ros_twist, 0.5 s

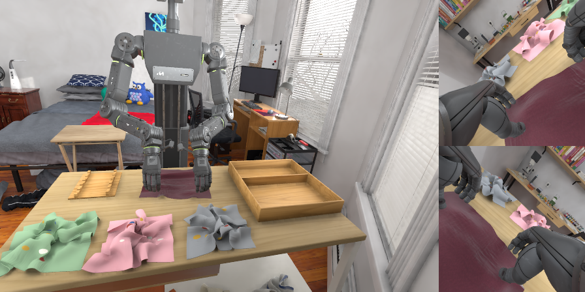R 524 -84 30, -1 3 -100, 100 0 -1, 36, tips 12 15 104, 18 63 105, 4 64 105, -10 64 102, -23 65 92. L 546 69 28, -2 -3 -100, -100 -1 2, 36, tips 13 -14 105, 18 -63 105, 3 -63 105, -11 -64 102, -23 -66 92. Base. Camera 1273 -71 499, -89 26 -37, 25 96 8

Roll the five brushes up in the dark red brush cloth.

right_twist: {linear: {x: 0.005, y: -0.006, z: -0.001}, angular: {x: -0.03, y: 0.02, z: 0.00}}
right_gripper: {position: 0.036}
right_thumb: {thumb_x: 0.000, thumb_y: 0.000, thumb_z: 0.000}
right_index: {index_x: 0.000, index_y: 0.000, index_z: 0.000}
right_middle: {middle_x: 0.000, middle_y: 0.000, middle_z: 0.000}
right_ring: {ring_x: 0.000, ring_y: 0.000, ring_z: 0.000}
right_little: {little_x: 0.000, little_y: 0.000, little_z: 0.000}
left_twist: {linear: {x: 0.008, y: -0.002, z: -0.001}, angular: {x: 0.02, y: 0.00, z: 0.00}}
left_gripper: {position: 0.036}
left_thumb: {thumb_x: 0.000, thumb_y: 0.000, thumb_z: 0.000}
left_index: {index_x: 0.000, index_y: 0.000, index_z: 0.000}
left_middle: {middle_x: 0.000, middle_y: 0.000, middle_z: 0.000}
left_ring: {ring_x: 0.000, ring_y: 0.000, ring_z: 0.000}
left_little: {little_x: 0.000, little_y: 0.000, little_z: 0.000}
cmd_vel: {linear: {x: 0.000, y: 0.000}, angular: {z: 0.000}}
